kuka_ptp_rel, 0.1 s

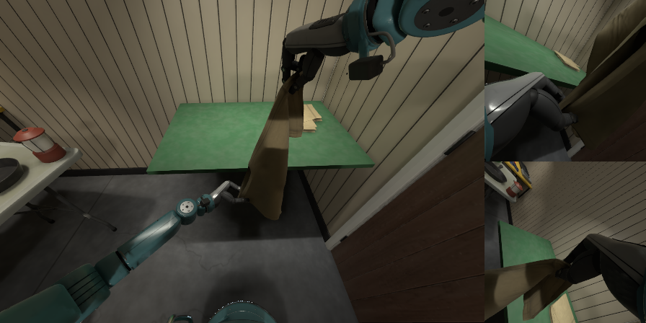R joints 144 45 -111 117 82 -44 36, 510 -102 435, 42 5 -91, 66 67 34, 0, tips 15 37 125, 16 52 126, 6 45 62. L joints 28 22 -47 81 107 -18 0, 499 -17 36, -6 -96 -27, -100 7 0, 0, tips 16 -23 124, 20 -38 121, 5 -39 121. Torso joints 306. Base. Head 0 45. Camera 150 0 564, 71 0 -71, 0 -100 0

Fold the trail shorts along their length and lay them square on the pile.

R: GRIP(0.1)
L: GRIP(0.0)
